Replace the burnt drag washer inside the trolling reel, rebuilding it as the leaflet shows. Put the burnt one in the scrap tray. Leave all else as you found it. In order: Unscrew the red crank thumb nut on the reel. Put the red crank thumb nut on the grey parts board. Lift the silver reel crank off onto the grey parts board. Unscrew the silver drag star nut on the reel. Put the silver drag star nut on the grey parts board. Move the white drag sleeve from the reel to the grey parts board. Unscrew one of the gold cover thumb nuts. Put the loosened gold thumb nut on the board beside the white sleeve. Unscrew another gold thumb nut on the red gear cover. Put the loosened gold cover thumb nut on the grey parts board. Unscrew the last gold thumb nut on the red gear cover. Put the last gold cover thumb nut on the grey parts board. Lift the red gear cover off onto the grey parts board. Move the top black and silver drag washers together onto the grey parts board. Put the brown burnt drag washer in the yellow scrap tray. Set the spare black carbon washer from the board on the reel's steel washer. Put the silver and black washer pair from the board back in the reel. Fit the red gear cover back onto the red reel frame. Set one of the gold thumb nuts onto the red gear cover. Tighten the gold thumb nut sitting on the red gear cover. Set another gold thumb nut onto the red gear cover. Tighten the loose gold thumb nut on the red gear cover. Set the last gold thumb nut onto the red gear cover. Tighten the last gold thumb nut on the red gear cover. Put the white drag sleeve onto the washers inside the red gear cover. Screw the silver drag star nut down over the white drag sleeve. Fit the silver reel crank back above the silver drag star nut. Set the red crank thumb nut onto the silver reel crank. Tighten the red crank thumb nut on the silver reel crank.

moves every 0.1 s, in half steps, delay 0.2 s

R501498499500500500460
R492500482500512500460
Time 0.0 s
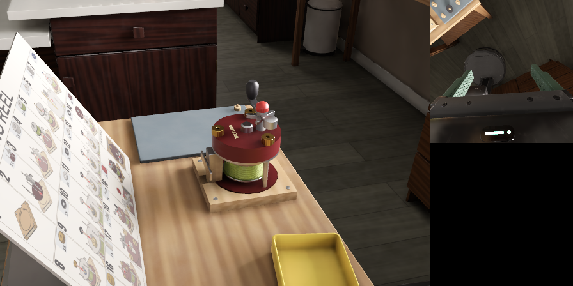C532 R567552508500600500520500598110e625460443

R479500457500532500460
R465500428500552500500
R453500406500570500460
R445500394500580500460
R442502388500584500470
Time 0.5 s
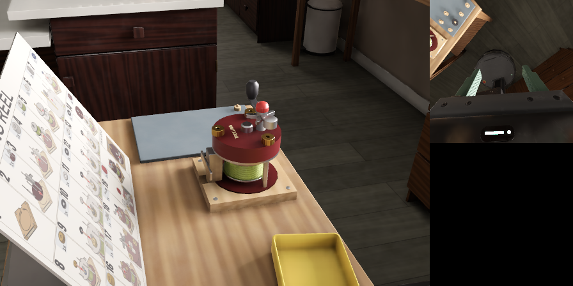C532 R562552497500600500547500588067e625460440

R442504388500586503500
R443506390500586503500
R443508390499586501500
R442510391499586501500
R442514391499586501500
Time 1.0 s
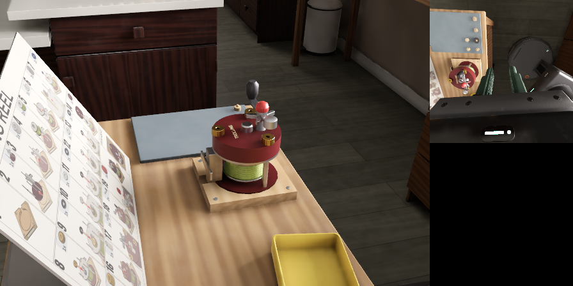C532 R547553468500600501596499530029e625459433

R442518391499586501500
R442522391499586501500
R443528393499586501500
R446540398499584501500
R450554406499584501500
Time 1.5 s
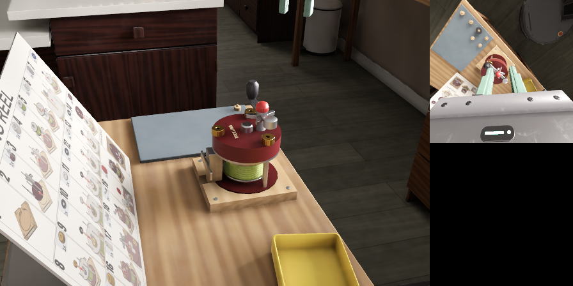C532 R530559436500600501584500446029e613462425

R461560430499574501500
R478556459499556501500
R493538483499534501500
R500516497
R501502501
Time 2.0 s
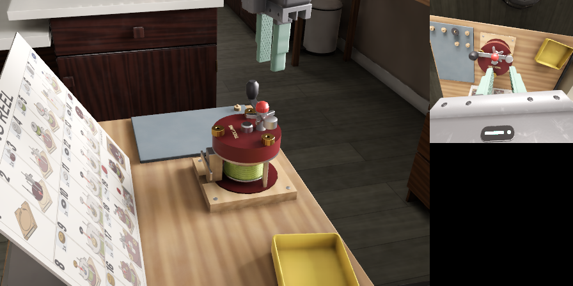C532 R521572420501600501541500409029e601467419

hold
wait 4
R504496501
hold
hold
hold
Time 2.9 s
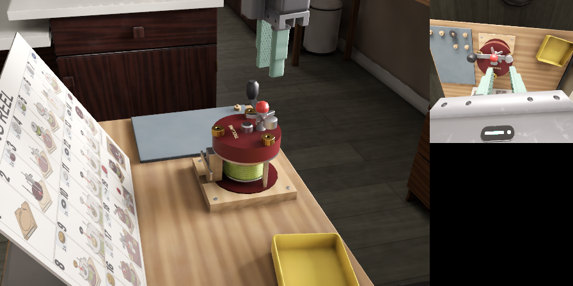C532 R522572420500600500540500408029e601467419

R499526510500502500500
R497556519500504500500
R496572523500506500500
R497570521500506500500
R499556513
R500538506
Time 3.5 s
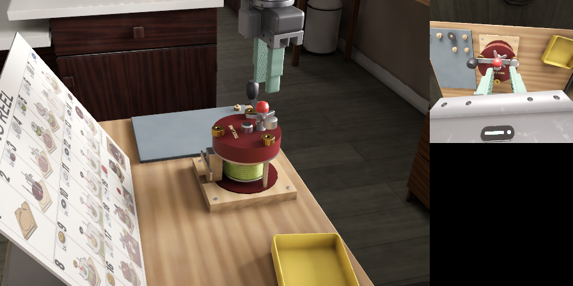C532 R520584424500600500537500407029e593471419

R501518501
R503508500
hold
hold
R501498501
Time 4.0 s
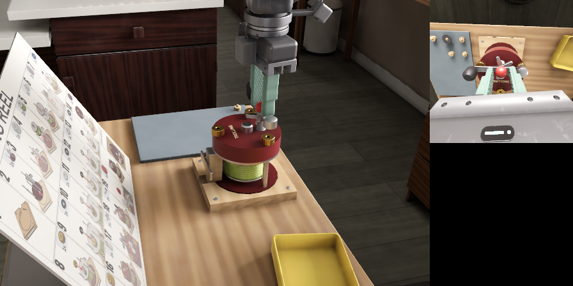C532 R520592425501600500536500407029e590473419

hold
R501498501499500501471
hold
R503498500500500500500
hold
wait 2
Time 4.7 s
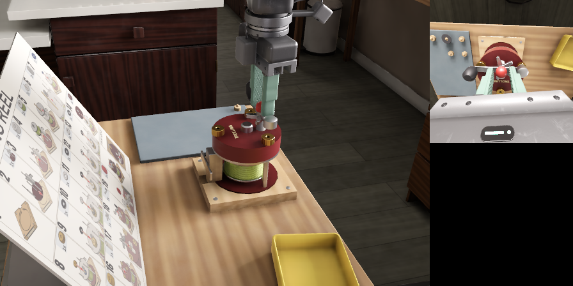C532 R520592425500600500537500407020e590473419

R503498500500492500500
R503498500500450500500
R503498500500404500500
R503498500500384500500
R503498500500380500500
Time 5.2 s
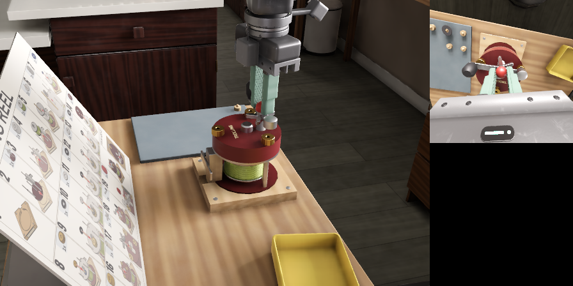C532 R520592425500600500567500425019e590473419

R503498500500378500500
R503498500500378500500
R501498501500378500500
R501498501500378500500
R501498501500378500500
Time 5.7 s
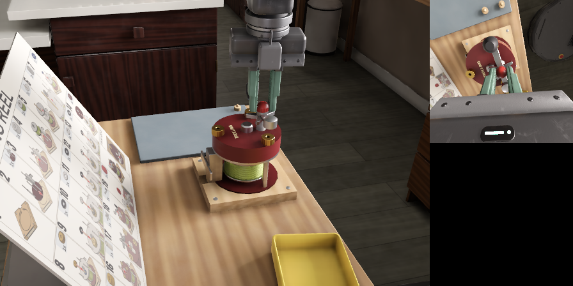C532 R520592425500600500596500527019e590473419

R501498501500378500500
R503498500500378500500
R503498500500378500500
R503498500500378500500
R503498500500378500500
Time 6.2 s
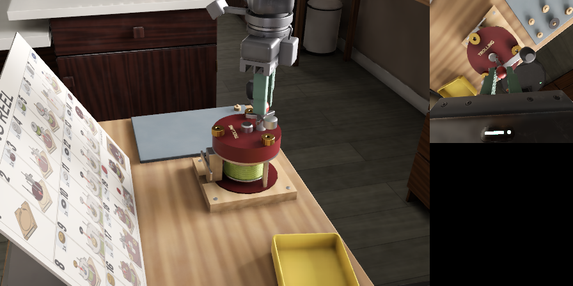C532 R520592425500600500528500596019e590472419

R503498500500378500500
R503498500500380500500
R501498499500380500500
R501498499500378500500
R503498500500378500500
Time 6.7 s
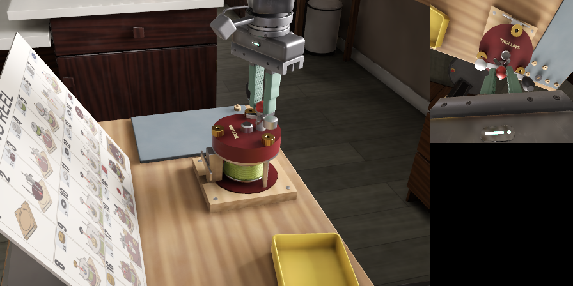C532 R520592425500600500419500558019e590472419

R503498500500378500500
R503498500500378500500
R503498500500378500500
R503498500500378500500
R503498500500378500500
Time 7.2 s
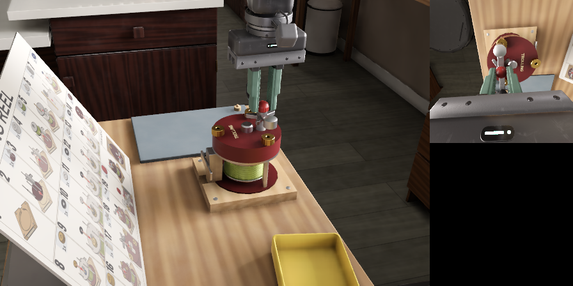C532 R520592425500600500412500452019e590472419

R503498500500378500500
R503498500500386500500
R503498500500428500500
R503498500500474500500
hold
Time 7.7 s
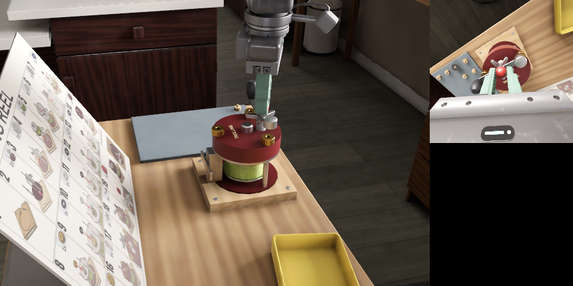C532 R520592425500600500491500400019e590472419

hold
R503498500500500500510
R503498500500500500506
hold
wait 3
R501500501500528500500
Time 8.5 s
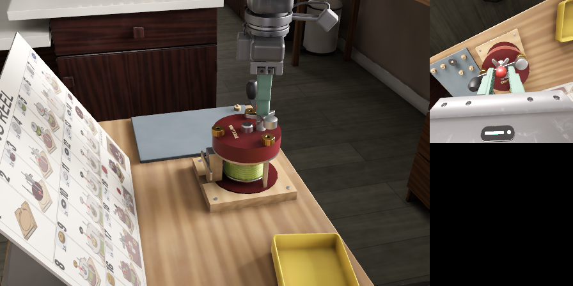C532 R520592425500600500493500400025e590472419

R501500501500574500500
R501498501500608500500
R501498501500620500500
R503498500500622500500
R503498500501622501500
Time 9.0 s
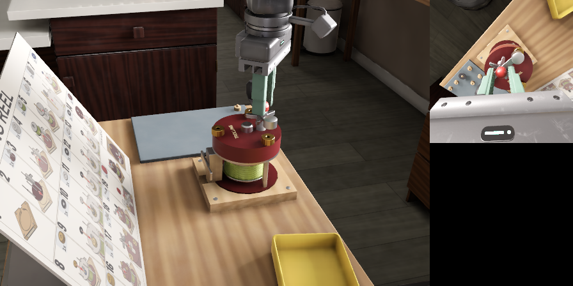C532 R520592425500600500440500420025e590473419

R503498500501622501500
R501498501500622500500
R501498501500622500500
R501498501500622500500
R503498500500620500500
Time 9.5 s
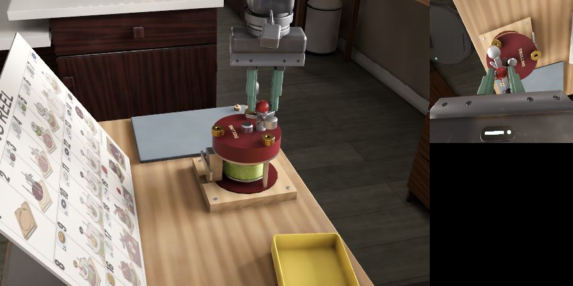C532 R520592425500600500402500520025e590472419

R503498500500620500500
R503498500500622500500
R503500500500622500500
R501500501500622500500
R501498501500622500500
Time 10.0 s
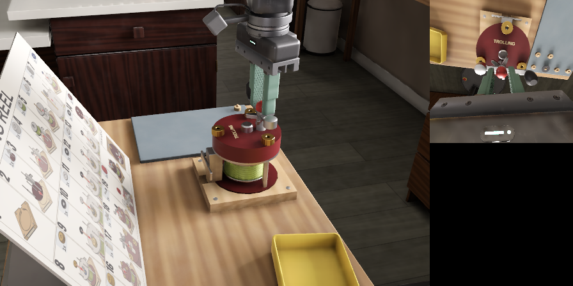C532 R520592425500600500476500597025e590473419

R501498501500622500500
R503498500501622501500
R503498500501622501500
R503498500499620501500
R501498501499620501500
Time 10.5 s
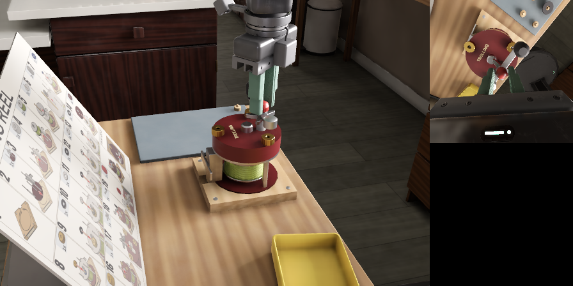C532 R520592425500600501577499564025e590473419

R501498501500622500500
R503498500500622500500
R503498500500622500500
R503498500500622500500
R503500500500622500500
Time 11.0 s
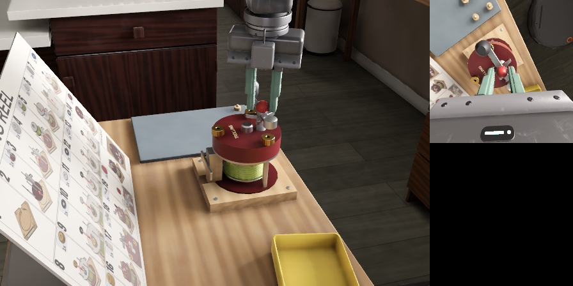C532 R520592425500600500591500459025e590473419

R503500500500594500500
R501498501501546501500
R501498501501512501500
hold
hold
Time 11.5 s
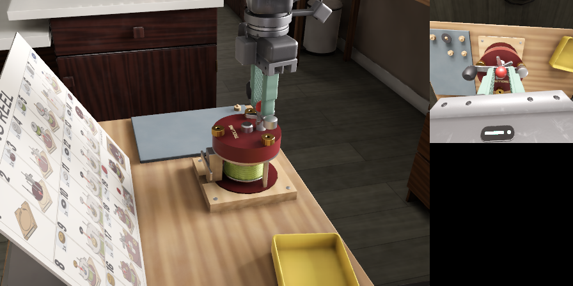C532 R520592425500600500536500407025e590473419

R503498500500500500474
hold
hold
hold
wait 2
R501498501500472500500
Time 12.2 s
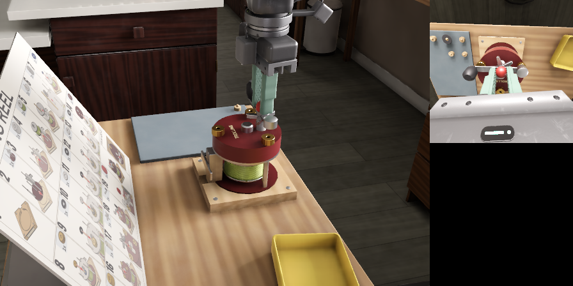C532 R520592425500600500536500407019e590473419

R501498501500426500500
R501498501500392500500
R501498501500380500500
R501498501500378500500
R501498501500378500500
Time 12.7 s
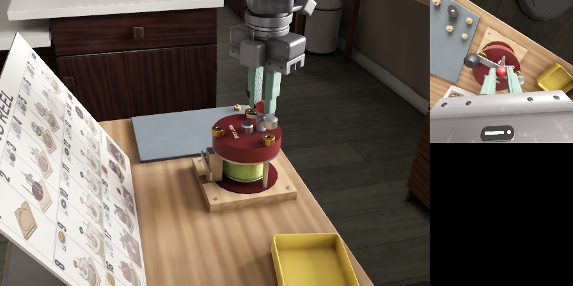C532 R520592425500600500581500442019e590473419

R501498501500378500500
R501498501500378500500
R501498501500378500500
R501498501500378500500
R501498501500380500500
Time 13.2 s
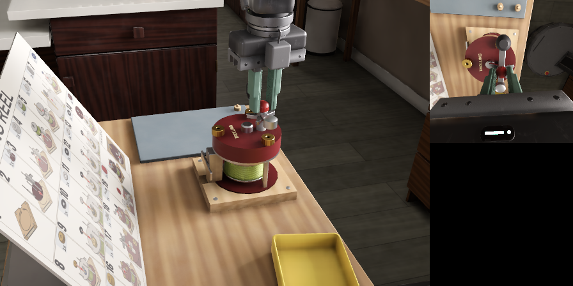C532 R520592425500600500588500548019e590472419

R501498501500380500500
R501498501500378500500
R500498500500378500500
R500498500500378500500
R500498500500378500500
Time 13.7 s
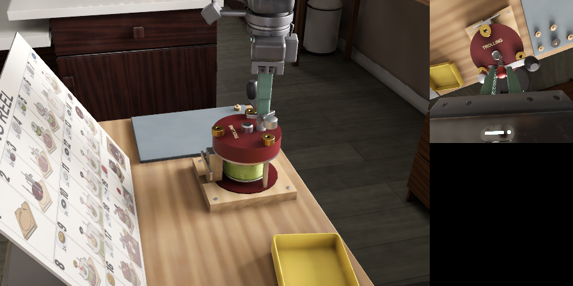C532 R520592425500600500484500599019e590472419

R500498500500378500500
R500498500500378500500
R500498500500378500500
R500498500500378500500
R500498500500378500500
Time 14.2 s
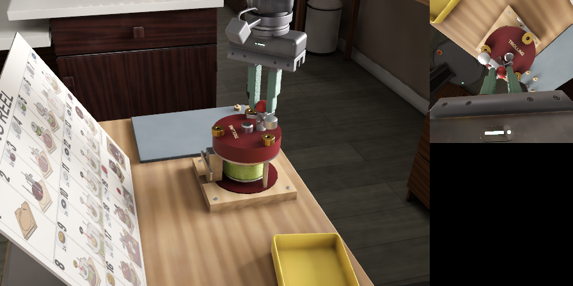C532 R520591425500600500404500528019e590472419

R503498500499378501500
R503498500499378501500
R503498500500380500500
R503498500500380500500
R503498500500378500500
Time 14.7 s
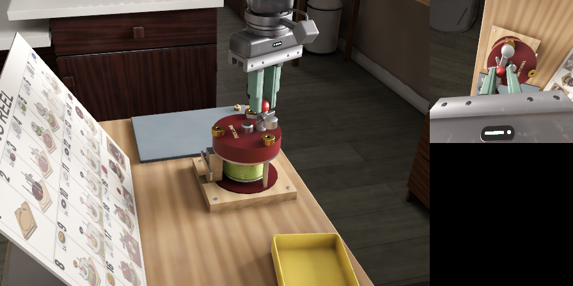C532 R520591425500600500433500425019e590472419

R503498500500404500500
R501498501500452500500
hold
hold
R503498500500500500510
